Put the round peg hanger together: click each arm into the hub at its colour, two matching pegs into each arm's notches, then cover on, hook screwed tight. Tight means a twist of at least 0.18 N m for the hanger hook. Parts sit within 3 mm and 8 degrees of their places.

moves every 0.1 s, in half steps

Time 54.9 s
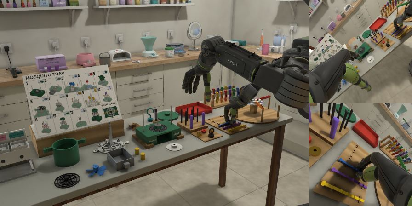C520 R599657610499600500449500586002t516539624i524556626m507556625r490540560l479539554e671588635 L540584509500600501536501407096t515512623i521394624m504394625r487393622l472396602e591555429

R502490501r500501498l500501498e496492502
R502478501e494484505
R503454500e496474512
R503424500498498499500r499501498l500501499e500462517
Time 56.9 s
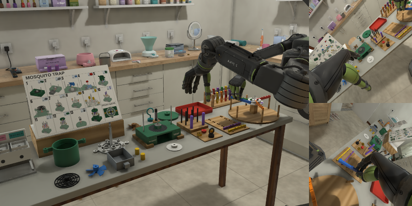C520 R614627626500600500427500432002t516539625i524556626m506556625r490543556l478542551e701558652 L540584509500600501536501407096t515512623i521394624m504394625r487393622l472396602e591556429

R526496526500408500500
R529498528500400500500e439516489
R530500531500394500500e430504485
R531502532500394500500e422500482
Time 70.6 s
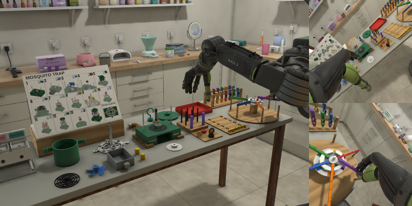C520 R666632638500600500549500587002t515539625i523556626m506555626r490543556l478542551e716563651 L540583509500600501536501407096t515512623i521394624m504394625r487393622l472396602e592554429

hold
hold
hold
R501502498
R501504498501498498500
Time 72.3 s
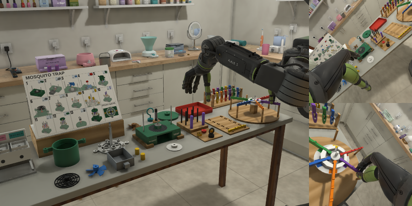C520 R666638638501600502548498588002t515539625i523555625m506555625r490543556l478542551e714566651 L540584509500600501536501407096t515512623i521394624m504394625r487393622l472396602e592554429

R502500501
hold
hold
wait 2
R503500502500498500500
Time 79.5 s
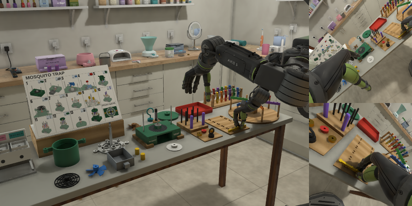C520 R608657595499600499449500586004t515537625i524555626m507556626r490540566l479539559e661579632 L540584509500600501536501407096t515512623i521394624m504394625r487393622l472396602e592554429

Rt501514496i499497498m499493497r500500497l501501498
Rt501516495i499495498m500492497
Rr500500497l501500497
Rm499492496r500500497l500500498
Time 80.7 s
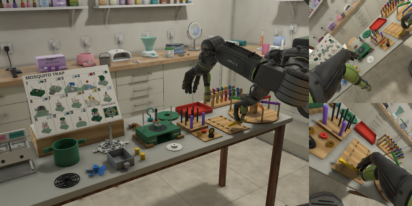C520 R608646595499600499449500586002t515539625i524556626m506555626r490541557l478541552e662575634 L540584509500600501536501407096t515512623i521394624m504394625r487393622l472396602e592554429

R515392530500488500500e529420542
R529398557500480500500i498494497r499502499l500501499e563414557
R542426583500470500500e604426564
R551456605498460499500e640436562
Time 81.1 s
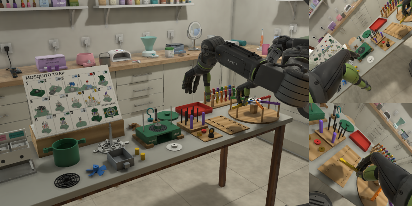C520 R615628609499600500434500575001t515539625i523556625m506555626r490543556l478542551e676559645 L540583509500600501536501407096t515512623i521394624m504394625r487393622l472396602e592554429

R556482615498456499500e659454548
R558494616500456500500e661464528
R556496618502456501500
R556500615500456500500
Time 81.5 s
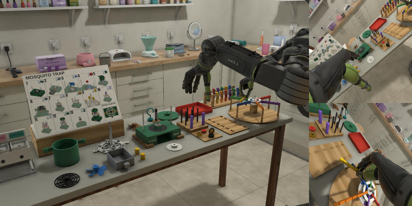C520 R627626635500600500413500550002t515539625i523556625m506555626r490543556l478542551e710550652 L540584509500600501536501407096t515512623i521394624m504394625r487393622l472396602e592553429

R552500607500458500500
R547500599500460500500
R541498588500466500500e541464487
R534498573502472501500
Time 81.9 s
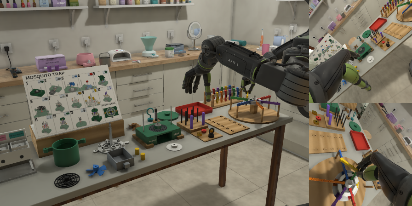C520 R636627655500600500403500524002t515539625i523556625m506555626r490543556l478542551e726543650 L541584509500600501536501407096t515512623i521394624m504394625r487393622l472396602e592554429

R530500565502476501500e519494494
R528500561500476500500e524524497
R529506562500474500500e523546499
R534516563500474500500e518550498
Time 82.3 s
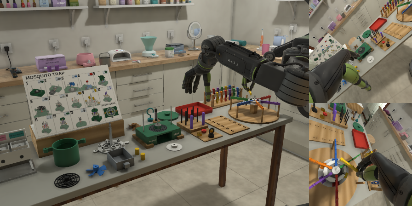C520 R642628669500600500400500507002t515539625i523556625m506555626r490543556l478542551e731547649 L540583509500600501536501407096t515512623i521394624m504394625r487393622l472396602e592554429

R529522550500480500500
R514524525500488500500
R503518507
R501510498
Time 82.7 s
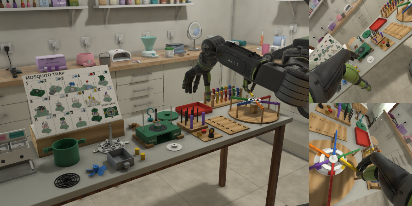C520 R645632674500600500400500499002t515539625i523556625m506555626r490543556l478542551e731553649 L540583510500600501536501407096t515512623i521394624m504394625r487393622l472396602e592555429

R501500498502500501500
Rt500513495i499494498
hold
hold
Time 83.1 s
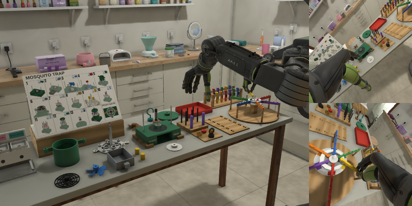C520 R645632674500600500400500499002t515539625i523556625m506555626r490543556l478542551e732553649 L541583509500600501536501407096t515512623i521394624m504394625r487393622l472396602e592555429

hold
hold
R498498499
hold
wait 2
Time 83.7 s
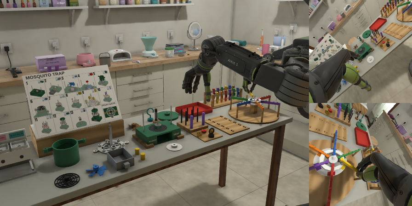C520 R644632674500600500400500499002t515539625i523556625m506555626r490543556l478542551e731553649 L540583509500600501536501407096t515512623i521394624m504394625r487393622l472396602e592555429

R503500500500498500500
R504502498499496502500
R504502498500494503500
R503502500502494504500
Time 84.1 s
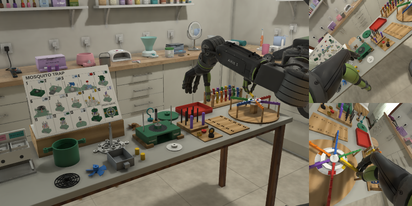C520 R645633674499600501400499496002t515539625i523556625m506555626r490543556l478542551e732554649 L540583509500600501536501407096t515512623i521394624m504394625r487393622l472396602e592555429

R503504500500494503500
R504508498500496503500
R501510498
R501510498
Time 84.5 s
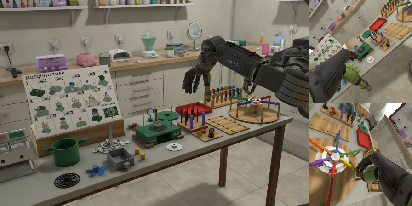C520 R645635674497600501400497494002t515539625i523556625m506555626r490543556l478542551e732556649 L541583509500600501536501407096t515512623i521394624m504394625r487393622l472396602e592555429

R501510498
R501508498
R500508500
R502508501
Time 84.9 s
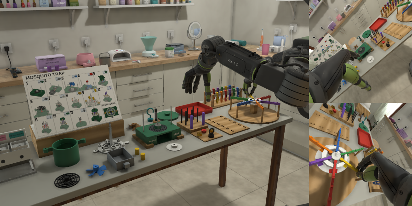C520 R645637674497600501400497494002t515539625i523556625m506555626r490543556l478542551e731557649 L540583509500600501536501407096t515512623i521394624m504394625r487393622l472396602e592555429

R503508500t499514495m500493497
R501506498
R501498498
hold
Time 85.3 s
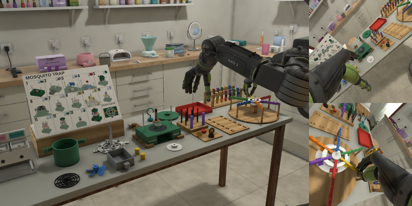C520 R645638674497600501400497494002t514539625i523556625m506555626r490543556l478542551e731558649 L541583509500600501536501407096t515512623i521394624m504394625r487393622l472396602e592555429

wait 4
Rt500510497i499495499m500494498
Rt500503499i500498499m500498499
Rt500499500i500501500m500501500
Rt500497500i500503500m500503500
Rt500495500i500505500m500505500
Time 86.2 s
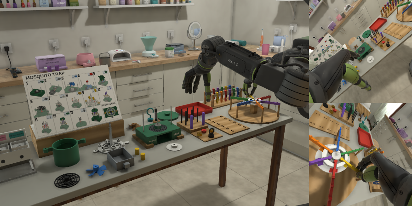C520 R645638674497600501400497494006t515537625i523558625m507557627r490543556l478542551e731558649 L540583509500600501536501407096t515512623i521394624m504394625r487393622l472396602e592555429

Rt500493499i500507500m500506499r500498504l501498503
Rt500496499i500503500m500504499r500499504l500499503
Ri500499500m500501499r500498507l501498506
R500496500l500499503
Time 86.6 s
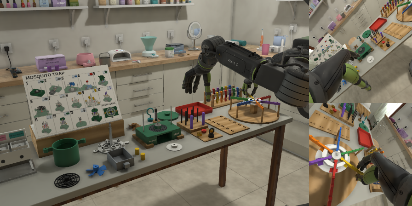C520 R645638674497600501400497494015t515532624i523562625m507562625r490541562l478540555e731558649 L540583509500600501536501407096t515512623i521394624m504394625r487393622l472396602e592555429

R500484500i500499500r500500504l501498503
R500474497r500500502l501499503
R495472482498500499500r500500502
R490476466r500500502
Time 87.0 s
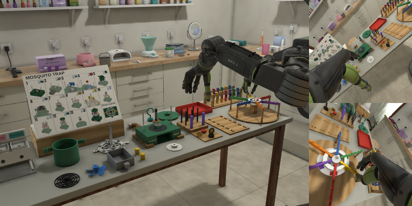C520 R644633671498600500400498494014t515532624i523561625m507562625r490541565l479539559e732556649 L541583509500600501536501407096t515512623i521394624m504394625r487393622l472396602e592555429

R483486454500500497500
R483498451r500500501l500500501
R487510464
R494518484
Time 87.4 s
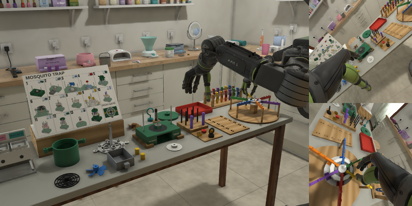C520 R641634663499600500400499494014t515532624i523561625m507562625r490541566l479539560e731553649 L540584509500600501536501407096t515512623i521394624m504394625r487393622l472396602e592555429

R499520494
R501518498
R503520500e489500505
R504526501500498497500t501502500e492502501
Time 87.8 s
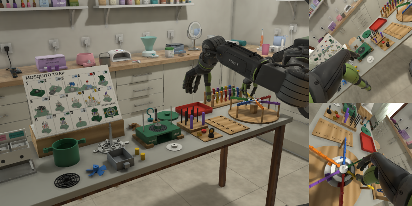C520 R640635662499600501400499494015t514532624i523561625m507562625r490541566l479539560e730553649 L541583509500600501536501407096t515512623i521394624m504394625r487393622l472396602e592555429

hold
R504526501498500499500t501502501
hold
hold
R506532499
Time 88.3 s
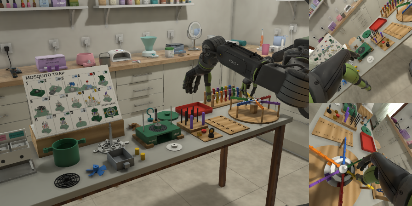C520 R640635663499600501400500494015t515532625i523561625m507562625r490541566l479539560e729553649 L541583509500600501536501407096t515512623i521394624m504394625r487393622l472396602e592555429

R506538499
R506538499
Rt501503500
hold
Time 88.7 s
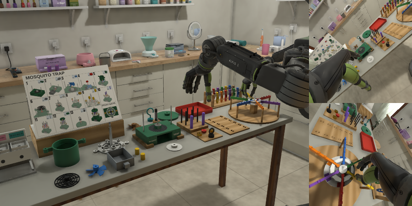C520 R640635663500600501400500494015t515531625i523561625m507562625r490541566l479539560e728553650 L541583509500600501536501407096t515512623i521394624m504394625r487393622l472396602e591555429

hold
R507526497t500504500
R507508497
R504476498
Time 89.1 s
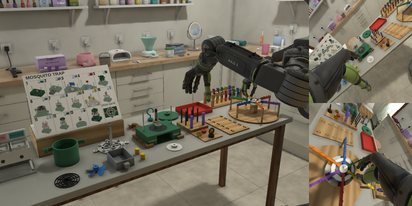C520 R641635662501600500400501493013t514534625i523561625m507562625r490541566l479539560e729553649 L540584509500600501536501407096t515512623i521394624m504394625r487393622l472396602e591555429

R502440501
R502414501499500502500t500499499e523470492
R501414498t500498500e515466493
R501434498
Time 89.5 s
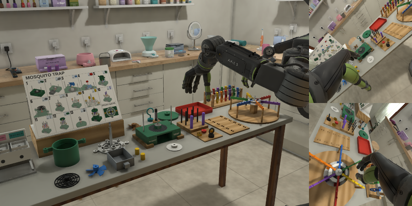C520 R640618663500600500400500493013t515534624i523561625m507562625r490541566l479539560e733548648 L540583509500600501536501407096t515512623i521394624m504394625r487393622l472396602e592555429

R502460501t500498500
R502482501t500499500
R500494500
hold
